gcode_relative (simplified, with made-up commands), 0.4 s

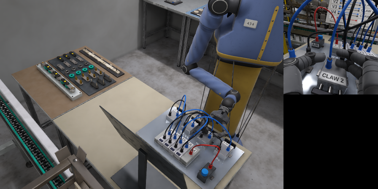R 596 -135 80, 95 -29 -14, -28 -96 9, 24, tips 0 -24 159, 15 22 160, -15 22 160. Base. Camera 1529 -246 1087, -73 -23 -65, -31 95 2

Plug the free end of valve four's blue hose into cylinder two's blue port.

G91 G1 X-6.4 Y2.7 Z0.9 A0.0 B0.0 C0.0 S22.8
M100 (thumb) 0.0 1.2 -0.4
M100 (index) 0.0 -1.5 0.1
M100 (middle) 0.0 -1.4 0.1
